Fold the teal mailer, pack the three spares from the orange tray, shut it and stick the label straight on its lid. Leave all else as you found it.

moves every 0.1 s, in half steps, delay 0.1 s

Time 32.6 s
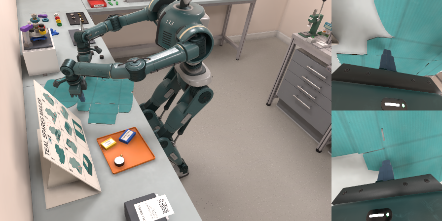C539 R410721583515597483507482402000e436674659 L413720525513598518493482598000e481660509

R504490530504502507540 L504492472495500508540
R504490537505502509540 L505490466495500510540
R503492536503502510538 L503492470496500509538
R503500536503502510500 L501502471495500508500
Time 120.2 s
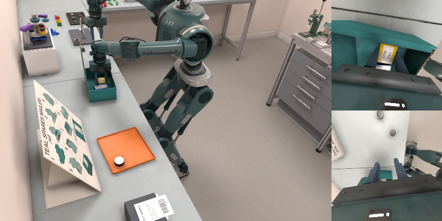C539 R415685626500600500584500555040e444630695 L427725576500600500595500531040e473644523

hold
L500500500500500500513
hold
hold
hold
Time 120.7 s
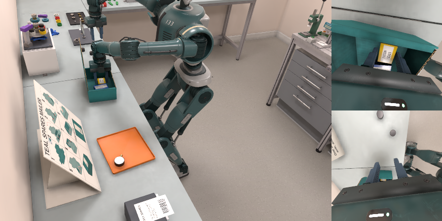C539 R415685626500600500584500555040e444630695 L427725576500600500595500531053e473644523

L500494500e499490503
Re501490497 L500464500
L500428500
L501404497
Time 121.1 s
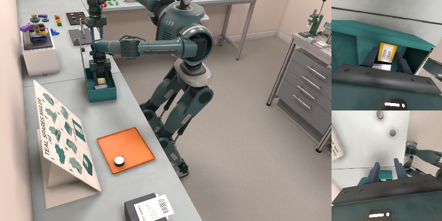C539 R415685626500600500584500555040e444629695 L427722576500600500595500531053e474641523

L504404491
L515422463
L530448433
L539476414
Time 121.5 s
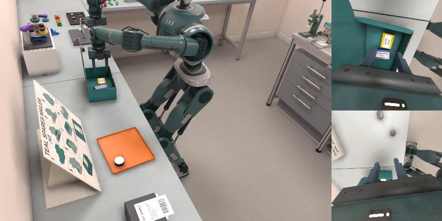C539 R415685626500600500584500555040e444629695 L428703572499600500595501530053e477630518

L545494408501502497500
L546502405501508497500
L544502403499512498507
L543502404499512498500e564494431
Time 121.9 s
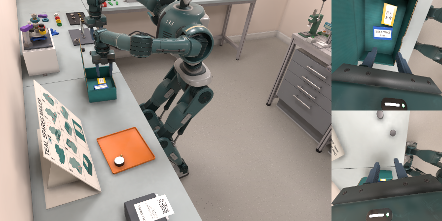C539 R415685626500600500584500555040e444629695 L438700550500600500596500527053e491628496

L543502404499512498500
L540502404500512500500
L537504403500512500500
L532502402499512498500
